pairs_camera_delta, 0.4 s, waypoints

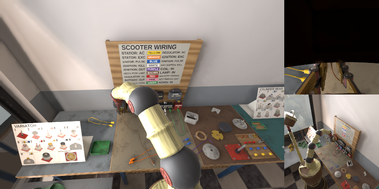R -182 156 993, -1 60 80, 100 -4 4, 23. Base. Camera 863, 0 -76 -65

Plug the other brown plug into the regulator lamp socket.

position x=+17 y=+15 z=-79 rotation rx=-0.3 ry=+7.0 rz=+6.0 | base forward=+0 left=+0 turn_left=+0.0
